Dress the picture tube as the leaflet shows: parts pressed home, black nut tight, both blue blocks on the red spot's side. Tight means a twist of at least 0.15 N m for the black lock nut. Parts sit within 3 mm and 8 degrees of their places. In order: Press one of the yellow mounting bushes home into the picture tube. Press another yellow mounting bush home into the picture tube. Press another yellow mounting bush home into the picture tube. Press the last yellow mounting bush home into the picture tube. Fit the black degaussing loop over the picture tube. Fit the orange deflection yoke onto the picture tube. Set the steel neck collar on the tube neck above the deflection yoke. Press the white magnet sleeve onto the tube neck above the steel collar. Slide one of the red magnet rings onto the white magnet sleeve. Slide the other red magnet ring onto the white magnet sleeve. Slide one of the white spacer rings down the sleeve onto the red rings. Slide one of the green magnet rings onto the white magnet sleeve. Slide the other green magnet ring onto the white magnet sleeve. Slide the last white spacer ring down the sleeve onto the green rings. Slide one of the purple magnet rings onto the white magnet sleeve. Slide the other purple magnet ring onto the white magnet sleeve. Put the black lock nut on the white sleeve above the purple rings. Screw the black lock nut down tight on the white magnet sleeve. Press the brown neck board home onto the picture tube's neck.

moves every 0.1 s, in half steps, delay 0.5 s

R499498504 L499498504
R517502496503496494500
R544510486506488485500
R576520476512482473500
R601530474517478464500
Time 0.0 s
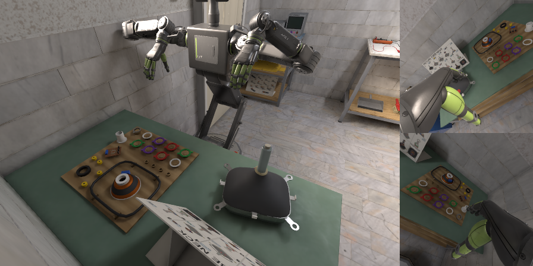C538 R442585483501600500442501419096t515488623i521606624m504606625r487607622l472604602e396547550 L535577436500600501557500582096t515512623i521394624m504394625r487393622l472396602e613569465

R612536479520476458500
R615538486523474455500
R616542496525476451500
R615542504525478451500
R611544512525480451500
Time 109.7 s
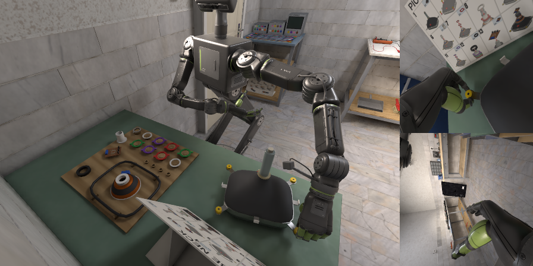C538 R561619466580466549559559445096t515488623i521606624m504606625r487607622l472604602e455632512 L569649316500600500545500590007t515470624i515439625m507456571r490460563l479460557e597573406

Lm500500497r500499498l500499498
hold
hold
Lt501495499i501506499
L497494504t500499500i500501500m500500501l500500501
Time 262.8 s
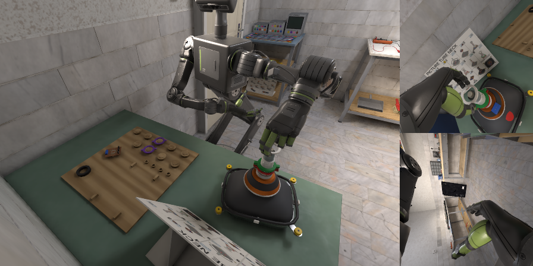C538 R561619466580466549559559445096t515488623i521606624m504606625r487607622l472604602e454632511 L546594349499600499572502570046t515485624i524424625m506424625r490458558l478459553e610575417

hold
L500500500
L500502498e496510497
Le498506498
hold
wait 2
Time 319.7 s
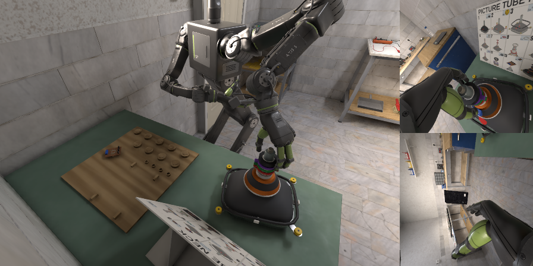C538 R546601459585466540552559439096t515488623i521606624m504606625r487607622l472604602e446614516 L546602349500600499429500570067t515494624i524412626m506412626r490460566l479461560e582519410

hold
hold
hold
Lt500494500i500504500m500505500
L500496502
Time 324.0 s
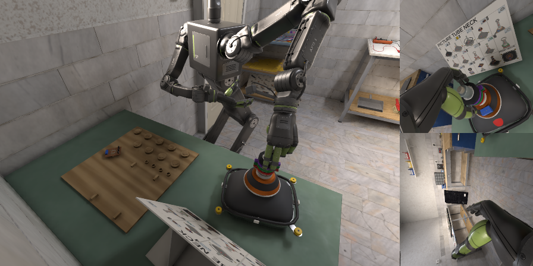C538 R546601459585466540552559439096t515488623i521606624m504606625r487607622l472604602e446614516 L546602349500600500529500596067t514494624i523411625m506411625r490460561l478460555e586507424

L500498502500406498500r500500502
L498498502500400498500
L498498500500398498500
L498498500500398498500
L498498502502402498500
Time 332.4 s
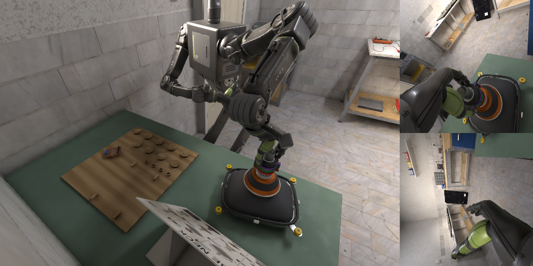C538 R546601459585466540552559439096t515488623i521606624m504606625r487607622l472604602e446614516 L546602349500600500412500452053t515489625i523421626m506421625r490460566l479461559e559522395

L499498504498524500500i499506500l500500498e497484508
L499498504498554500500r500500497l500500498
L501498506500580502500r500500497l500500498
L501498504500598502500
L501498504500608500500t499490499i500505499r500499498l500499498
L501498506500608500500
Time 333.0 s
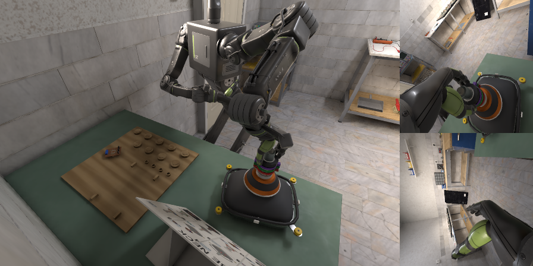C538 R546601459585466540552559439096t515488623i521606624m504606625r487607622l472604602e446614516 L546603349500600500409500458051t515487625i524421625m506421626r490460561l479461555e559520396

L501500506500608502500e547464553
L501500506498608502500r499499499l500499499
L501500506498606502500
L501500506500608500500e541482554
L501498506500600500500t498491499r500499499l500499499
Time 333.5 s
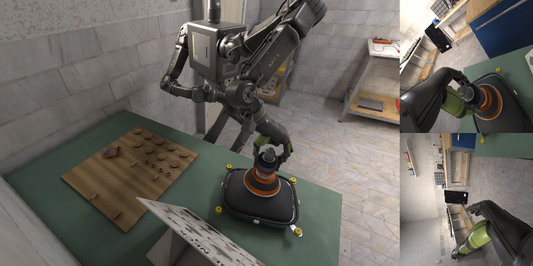C538 R546601459585466540552559439096t515488623i521606624m504606625r487607622l472604602e446614516 L546602349500600500411500546051t516487625i524421625m506422626r490460558l479460552e569511406

L501498506502590502500
L501498504500562502500e477476507
L502496502i499508499m500509498r500498499
L500496502500504500500
hold
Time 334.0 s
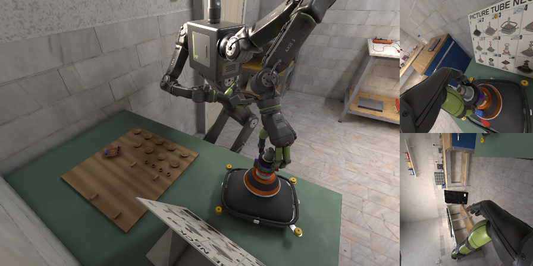C538 R546601459585466539552560439096t515488623i521606624m504606625r487607622l472604602e446614516 L546602349500600500492500600051t516486624i524419625m506420626r490459557l478459551e580504421

L501498504
hold
Lt500493499i499506500m500508499
Lt500497500i500503500m500504500
Lt500501500i500499500m500499500
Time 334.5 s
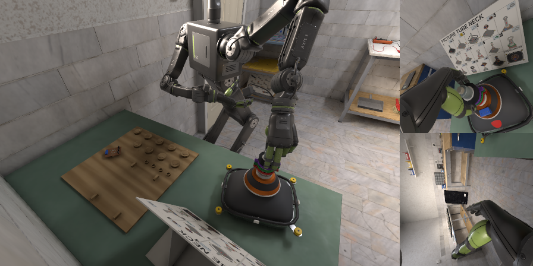C538 R546601459585466539552559439096t515488623i521606624m504606625r487607622l472604602e446614516 L546602349500600500521500598051t515486624i524420625m506420625r490457555l478458551e577501422

Lt500503500i500498500m500498500
Lt500505500i500496500m500496500
Lt500507500i500493500m500494500r500501502l500501501
Li500493500m500494499r500502506l501502505
L500498500i500498500m500497499r500502504l500502504
L500498500500498500500r500503504l501502504
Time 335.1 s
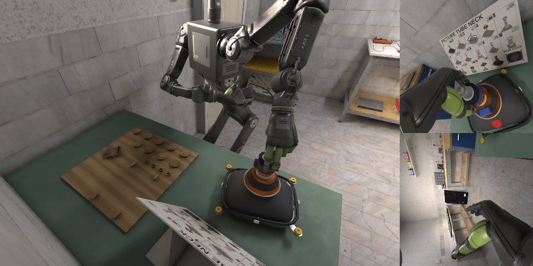C538 R546601459585466540552559439096t515488623i521606624m504606625r487607622l472604602e446614516 L546602349500600500520500598056t515488624i524417625m506417626r490457555l478458551e577501422

L500498502500478500500r500502504l501501504
L499498504500450500500l501500504
L497498504500428498500
L500498502500412498500r500500502l500500502
L498498502500404498500e467518449
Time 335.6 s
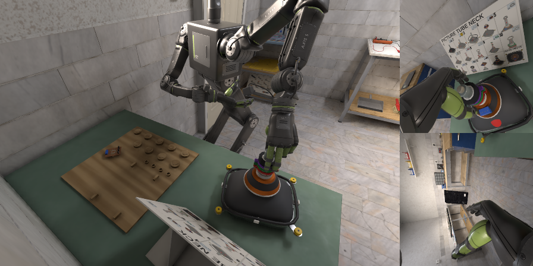C538 R546601459585466540552559439096t515488623i521606624m504606625r487607622l472604602e446614516 L546602349500600500519500598067t515494624i524411625m506412625r490459561l478460555e577501422

L498498500500402498500r500499501
L498498500500402498500r500499501
L500498502500402498500e459536444
L500496502500402498500
L500496502502402500500
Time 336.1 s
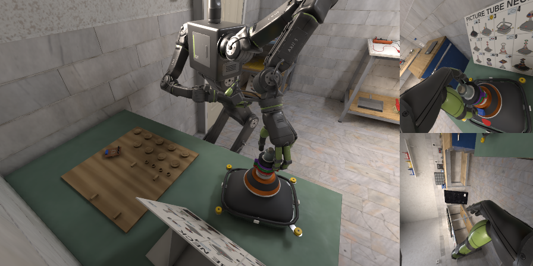C538 R546601459585466540552559439096t515488623i521606624m504606625r487607622l472604602e446614516 L546602350500600500452500588067t515494624i524412625m506412625r490461565l479461560e578507415

L500496502502404500500e463542458
L502496502500404498500
L502498502500408498500e462530470
L502498502502418500500e448506479
L500496502500446500500e455494488
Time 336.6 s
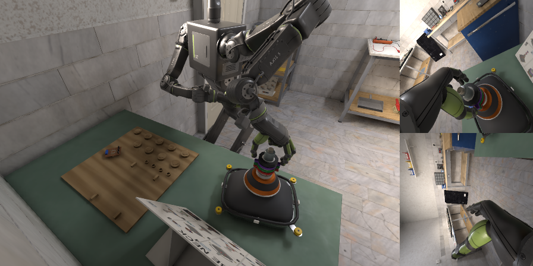C538 R546601459585466540552559439096t515488623i521606624m504606625r487607622l472604602e446614516 L545602349499600500400499504067t515494624i524412625m506412625r490460566l479461560e567517401

L498496502498478500500
hold
hold
Lt500497500i500503500m500502500
Lt500495500i500505500m500505500e494498499
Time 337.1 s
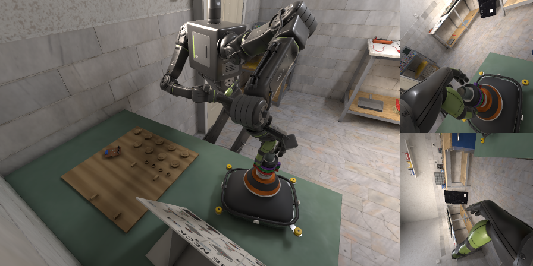C538 R546601459585466540552559439096t515488623i521606624m504606625r487607622l472604602e446614516 L546602349501600500421501439067t515494624i524412625m506412625r490460566l479461560e555521394

Lt500495500i500505500
L501496504t500495500i500505500m500505500e492496501
L501496504t500496500i500505500m500505500
Lt500496500i500505500m500505500
Lt500501500i499500500m500505500
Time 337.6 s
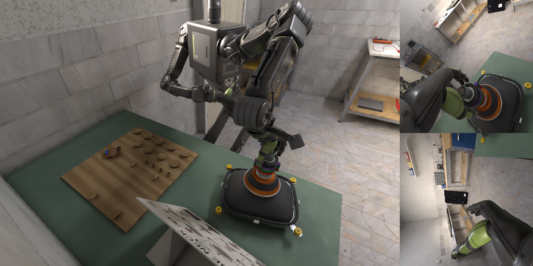C538 R546601459585466540552559439096t515488623i521606624m504606625r487607622l472604602e446614516 L545603349500600500421500438060t515491624i524416625m506415625r490460566l479461560e555521394

Lt500497500i499501500m500501500
Lt500492500i500504500m500502500r500500498l500500498
Lt501489499i500505500m500503499r500500497l501500497
Lm500504499r500500497
Lt500490499i499507499m500506499r500500497l501499497
Lr500500497
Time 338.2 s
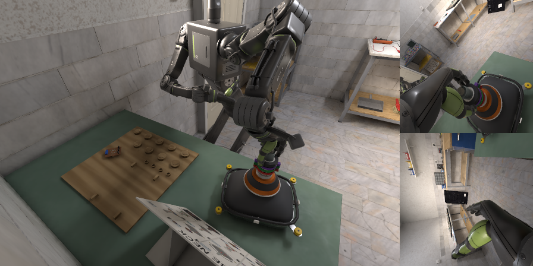C538 R546601459585466540552559439096t515488623i521606624m504606625r487607622l472604602e446614516 L546602349500600500421500439054t515488624i523419625m506420625r490460566l479461560e554520395

L501498504500522500500r500500497l500500498e495488505
L501498504500554502500r500500497l500500498
L501498506500580502500
L501498506500596500500t500489499r500499497l500499498
L501498506498604500500
L501500506498604502500
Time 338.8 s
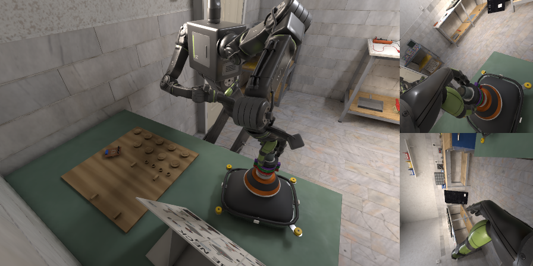C538 R546601459585466540552559439096t515488623i521606624m504606625r487607622l472604602e446614516 L546602349500600500420500440051t515487624i524420625m506420625r490460561l479460555e553519395

L503500506500606500500i500506500r499499499l500499498
L503500506500606500500e548470549
L501500506500606500500
L501502506500606502500r500498499
L501500506500606502500e546486549
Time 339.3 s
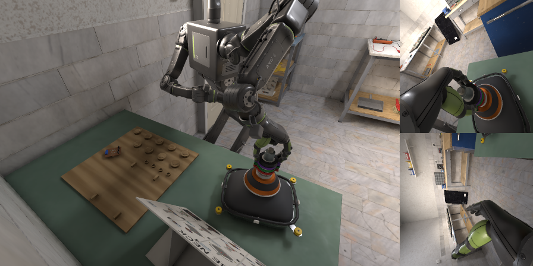C538 R546601459585466540552559439096t515488623i521606624m504606625r487607622l472604602e446614516 L546602349500600500404500529051t516487625i524420625m506420625r490459557l479459552e562509404

L501498506500606502500
L501498504500598500500t498491499e487474520
L502498502498586500500
L499498504500560500500
L501498504500528502500
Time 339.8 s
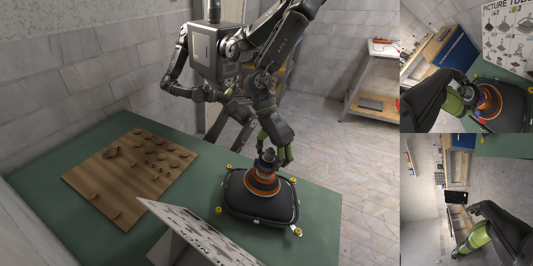C538 R546601459585466540552559439096t515488623i521606624m504606625r487607622l472604602e446614516 L546602349500600500473500596051t516486625i524419626m506420625r490457556l478458551e575502418

hold
hold
Lt501492499
Lt500496500i499504500m500503500
Lt500501500i500499500m500499500
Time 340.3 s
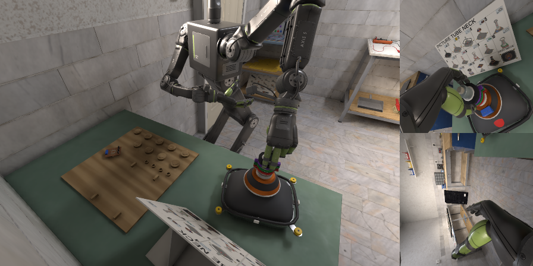C538 R546601459585466539552559439096t515488623i521606624m504606625r487607622l472604602e446614516 L546602349501600500537500593051t514485624i524419626m506419625r490457556l478458551e568496420

Lt500502500i500498500m500498500
L502498502t500504500i500496500m500496500
Lt500508500i500494500m500494500r500502502l500501502
Li499494500m500494500r500501504l500501503
Lt501504500i499498500m500498500r500502507l501502506
Ll500501504
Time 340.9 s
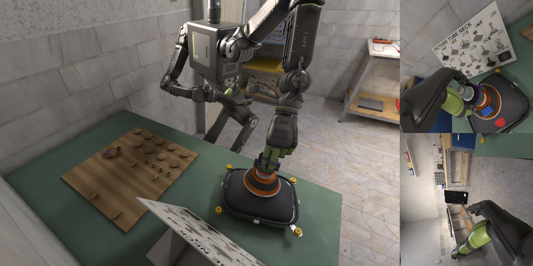C538 R546601459585466540552559439096t515488623i521606624m504606625r487607622l472604602e446614516 L546602350500600500538501592055t514487624i524416626m506416626r490457556l478458551e568497420

L500498502500482500500r500500503
L499496504500454498500r500500502l500500502e545518512
L499498506502432498500r500500502
L499500506500418500500
L501500504500410498500r500500502l501500502e500524472
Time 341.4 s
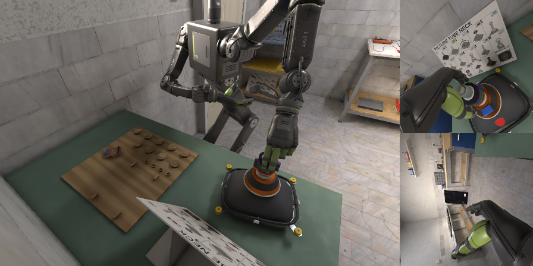C538 R546601459585466540552559439096t515488623i521606624m504606625r487607622l472604602e446614516 L546602349500600500538500592067t515494625i524411626m506411626r490459562l478461556e568497419

L500498500500408498500r500501501
L498498500500404498500r500501501
L498498502500404498500e453522447
L500498502502404498500
L500496500502406498500
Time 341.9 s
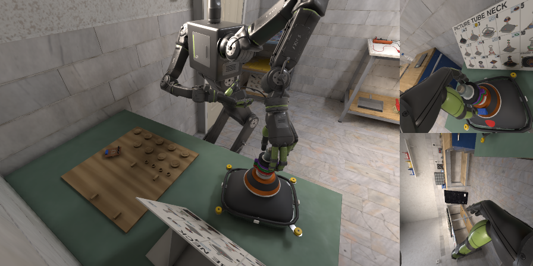C538 R547601460585466540552560439096t515488623i521606624m504606625r487607622l472604602e446614516 L546602350499600500475500597067t515494625i523412626m506411626r490459565l478461558e577503419

L502496500502406498500e458534452
L502498502500406498500
L500496502500410498500
L500496502500418500500
L500496502500442500500
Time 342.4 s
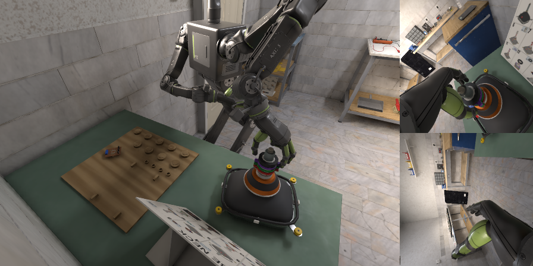C538 R546601459585466539552559439096t515488623i521606624m504606625r487607622l472604602e446614516 L546602349500600500405500531067t515494625i523412626m506411626r490460566l479461560e565509406

L500498502500474500500
hold
L501496504500500500500
hold
hold
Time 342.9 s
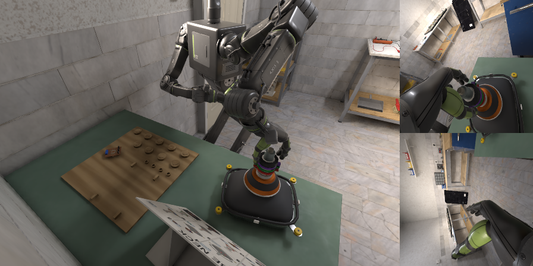C538 R546601459585466539552559439096t515488623i521606624m504606625r487607622l472604602e446614516 L545602349501600500408501461067t515494625i523412626m506411626r490460566l479461560e557518397

Lt500496500i500503500m500505500
hold
Lt500496500m500505500
Lt500496500i500503500m500505500
Lt500496500m500505500
Lt500496500i500503500m500506500
Lt500501500i500504500m500506500
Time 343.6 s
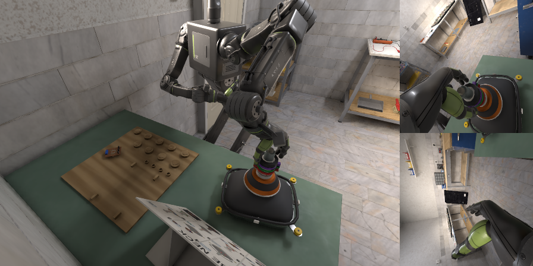C538 R546601459585466540552559439096t515488623i521606624m504606625r487607622l472604602e446614516 L546602349500600500408501461062t515491625i523414626m506415626r490460566l479461560e557518396

Lt500502500i500504500m500500499
Li500504499
Li500505500
Lt500499500i500501500m500501500
Lt500494500i500503500m500503500r500500499l500500499
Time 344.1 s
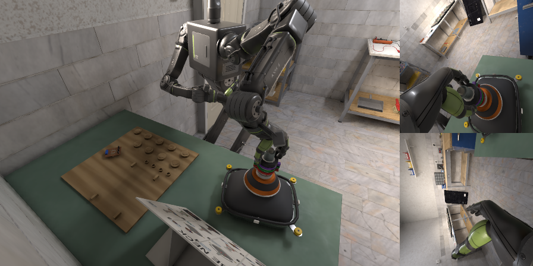C538 R546601459585466540552559439096t515488623i521606624m504606625r487607622l472604602e446614516 L546602349501600500408501461055t515490625i523420626m506421626r490460566l479461560e557518396

Lt501489499i500505499m500505499r500500497l500500497
Lm500505499
Lt500490499i499506499m500506499r500500497l501500497
Li499507499r500500497
L499498504500516500500r500500497l501499498
L501498504500546502500t501490499r500500497l500500498
L501498504500572502500e521470525
L501498504498590500500r500499497l500500498
L501498504498600500500
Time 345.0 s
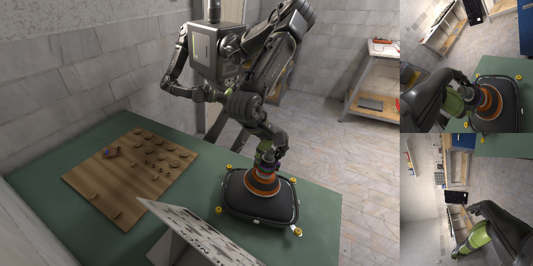C538 R546601459585466540552559439096t515488623i521606624m504606625r487607622l472604602e446614516 L546602349500600500408501461051t515488624i524421625m506422625r490460562l479461556e557518396

L501500504500602502500e544468545
L501500506500602502500t499489499r499499499l500499499
L501500506500600502500
L499500506500602502500e545480551
L499500506500602500500t498490499r500499499l500499499
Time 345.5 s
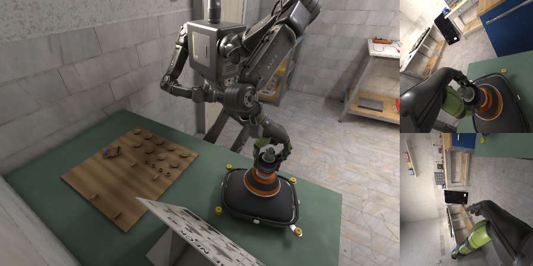C538 R546601459585466540552559439096t515488623i521606624m504606625r487607622l472604602e446614516 L546602349500600500404501529051t516488624i524422625m506422625r490459558l479460553e564510404

L499500506500598500500e531488541
L499500506500592502500
L501500506500586502500
L502498502500574502500e414460478
L500496502498566502500t500493500m500508499r500499499
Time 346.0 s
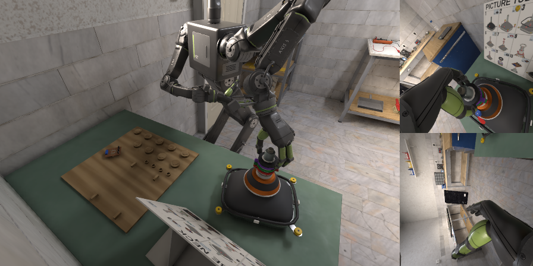C538 R546601459585466540552559439096t515488623i521606624m504606625r487607622l472604602e446614516 L546602349500600500470500595051t516487624i524420625m506421625r490458557l478459552e576503418

L500498502500566500500
L500498502500578502500
L502498502500592502500
L502498502500600500500
L502498502500602500500t503491499
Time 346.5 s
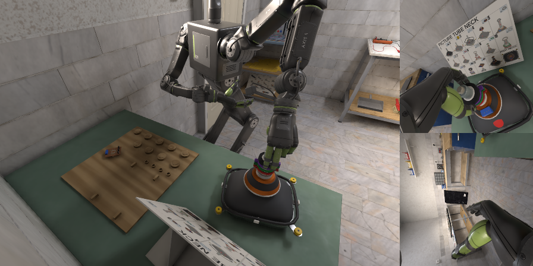C538 R546601459585466540552559439096t515488623i521606624m504606625r487607622l472604602e446614516 L546602349500600500540500592051t514486624i524420625m506420625r490458556l478458551e567496419

L502500502500604500500
L502500502498604500500e495568447
L501500504498602502500
L503500505500602500500
L504500503500602500500e472564454
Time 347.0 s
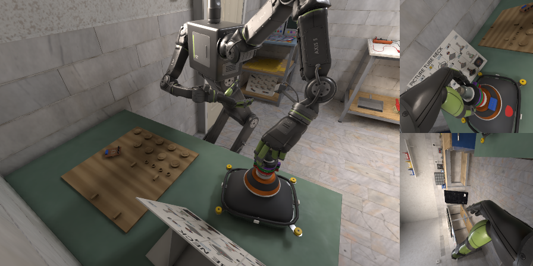C538 R546601459585466539552559439096t515488623i521606624m504606625r487607622l472604602e446614516 L546602349500600500597500523051t513488624i523421625m506422625r490457556l478458551e564505408

L504502503500600500500
L504502503500594500500
L504502503498582500500
L504502503498550500500
L504500503500518500500
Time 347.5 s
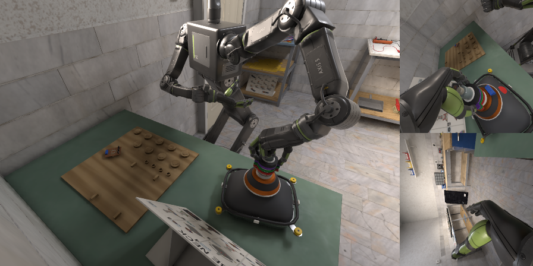C538 R546601459585466539552559439096t515488623i521606624m504606625r487607622l472604602e446614516 L546603349500600500573500431051t515488624i523421625m506422625r490457556l478458551e560521396

hold
hold
Lt502492500i500505500m501505499
Lt501497500i500502500m500502500
Lt500501500i500499500m500499500
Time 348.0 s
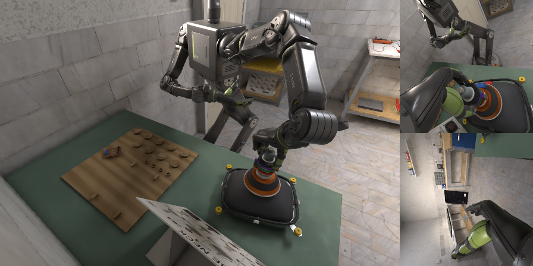C538 R546601459585466540552559439096t515488623i521606624m504606625r487607622l472604602e446614516 L546603350500600500523500403051t514488624i523422625m506422625r490457556l478458551e553526392

Lt500503500i500497500m500497500
Lt500505500i500495500m500495500
L500500502t501507500i500492500m500491500r500501502l500501501
Lt501504500i500494500m501492500r500502506l501502505
L497496504t501501500m501496500r500501504l500501504
L497494504498496500500r500501507l501502504
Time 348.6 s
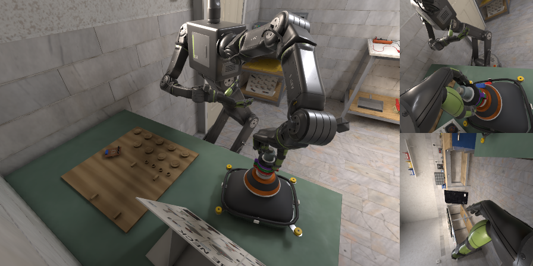C538 R546601459585466540552559439096t515488623i521606624m504606625r487607622l472604602e446614516 L546603350500600501522501403055t514490624i523420625m505420625r490457556l478458551e553526392

L499492504500472500500m500501500l501502503
L501490504500442500500r500501505l501501503e525494510
L501492504500418500500r500500502e536482517
L501494504500402500500e543470526
L499496504502396500500l500500501
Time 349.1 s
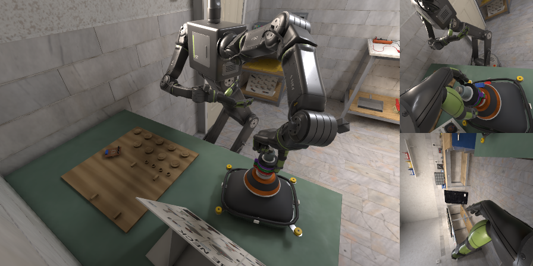C538 R546601459585466540552559439096t515488623i521606624m504606625r487607622l472604602e446614516 L546603349500600500524500403068t515495624i524412625m506411626r490459561l478460555e553526392

L499496506502396500500
L499496504500396500500
L499496504500396500500e506440545
L501498504500396500500
L502498502500396498500
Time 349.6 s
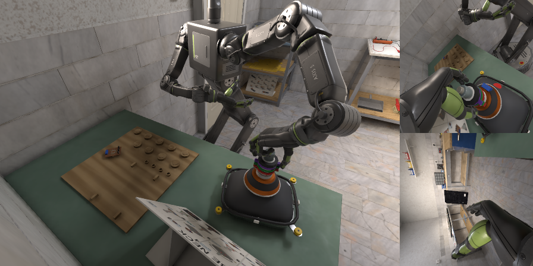C538 R546601459585466540552559439096t515488623i521606624m504606625r487607622l472604602e446614516 L546602349500600500585500447067t515494624i524412625m506412626r490460566l479461559e563519398

L500498502500404498500
L500498502500416498500
L502498502500448498500
hold
L500498502500498500500
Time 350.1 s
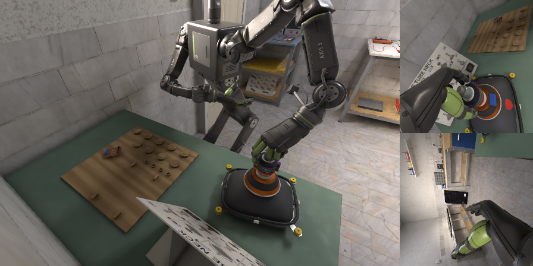C538 R546601459585466540552559439096t515488623i521606624m504606625r487607622l472604602e446614516 L546602349500600500590500543067t515494624i524412625m506412626r490460566l479461559e565502411

hold
L498498502t500495500i500505500m500505500
Lt500494500
L498500502i500505500m500505500
L498500500t500495500i500505500m500505500
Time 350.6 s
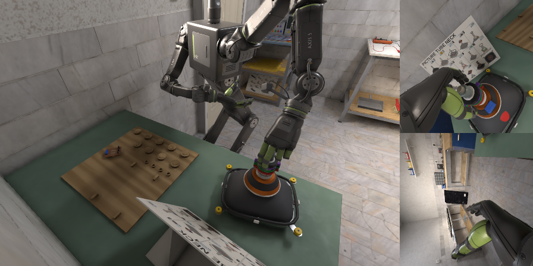C538 R546601459585466540552559439096t515488623i521606624m504606625r487607622l472604602e446614516 L546602350500600501565500576067t515494624i524412625m506412626r490460566l479461559e564498416

L498498500498504500500t500496500i500505500m500505500
L500498502498526500500t500496500i500499500m500505500
L500498502500554502500t500498500i500501500m500501500
L500496502500580502500t500494500i500503500m500502499r500500499l500499499
L500498502498594500500t500489499i500506499m500504498r500500497l501500497
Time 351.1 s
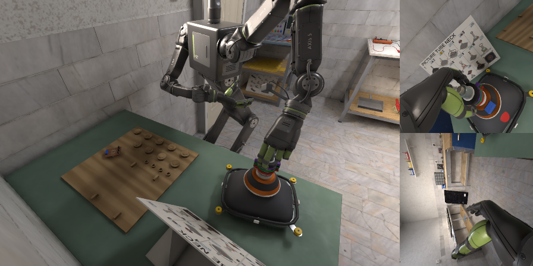C538 R546601459585466540552559439096t515488623i521606624m504606625r487607622l472604602e446614516 L546602349500600500566500575054t515488624i524419625m506419626r490460566l479461559e564498416

L500498502498598500500i500505500l501499497e499554451
L500496502500598500500t500489499i499505500m500506499r500500497
L498496502500592500500t500490499i499506500r500500497l501499498
L500496502500580502500l500500498
L500496502500550502500t498490499r500500497l500500498
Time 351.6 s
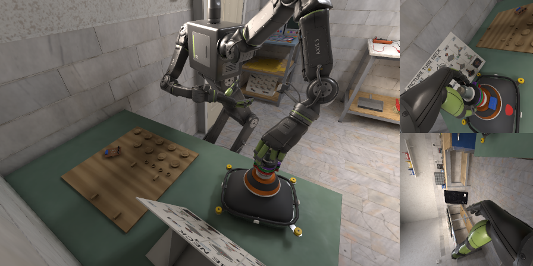C538 R546601459585466539552560439096t515488623i521606624m504606625r487607622l472604602e446614516 L546602349500600500598500520052t515486624i524420625m506420625r490460564l479461557e566505409

hold
Lr500499497l500499498
hold
hold
Lt496490499r499499498l500499499
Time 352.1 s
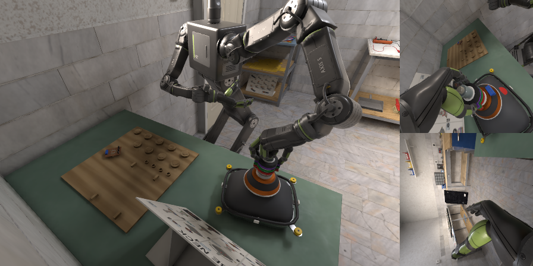C538 R546601459585466539552559439096t515488623i521606624m504606625r487607622l472604602e446614516 L546603349500600501590500456051t517486624i524419626m506420625r490460560l479460554e564518399

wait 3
L500496502498526500500
L500496502498548500500t495490499i500506499r500499499
L500496502500536500500
hold
hold
